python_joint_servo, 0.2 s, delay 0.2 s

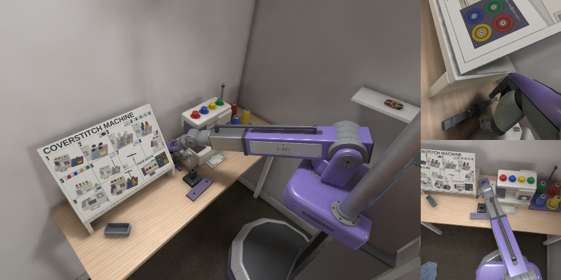R joints -17 71 129 -7 -30 -9, 723 195 42, 13 -17 -98, 90 44 4, 21, tips 15 20 122, 15 75 123, 6 37 87, -8 32 78, -18 32 70. Torso joints 694. Base. Camera 112 768 921, 41 -63 -66, -79 -61 8
arm.servo_j([-0.291, 1.243, 0.129, -0.118, -0.532, -0.157])
arm.gripper.move(0.021)
arm.move_thumb(0.015, 0.020, 0.122)
arm.move_index(0.015, 0.075, 0.123)
arm.move_middle(0.006, 0.037, 0.087)
arm.move_ring(-0.008, 0.032, 0.078)
arm.move_little(-0.018, 0.032, 0.070)
torso.move(0.694)
base.move(0.000, 0.000, 0.000)

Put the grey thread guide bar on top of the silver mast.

arm.servo_j([-0.291, 1.245, 0.131, -0.112, -0.543, -0.162])
arm.move_index(0.016, 0.075, 0.123)
arm.move_little(-0.018, 0.033, 0.071)
